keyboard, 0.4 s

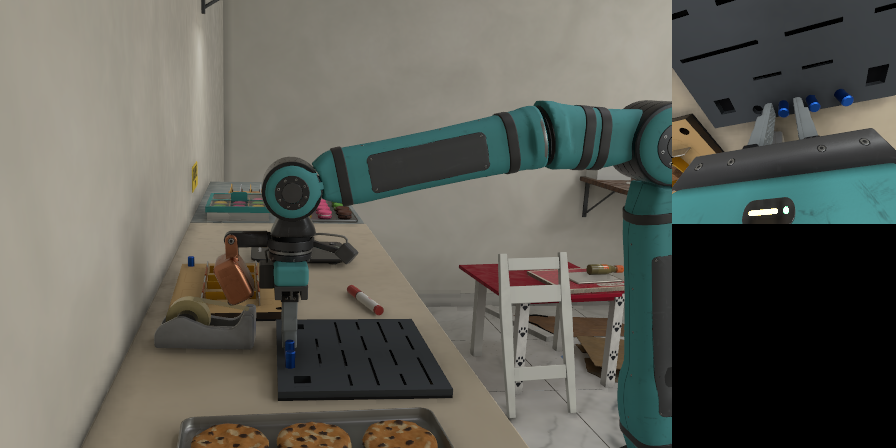R -60 374 964, 0 100 0, 11 0 -99, 27. Base. Camera 404, 1 20 98, 100 -3 0

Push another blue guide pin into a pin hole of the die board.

> x27
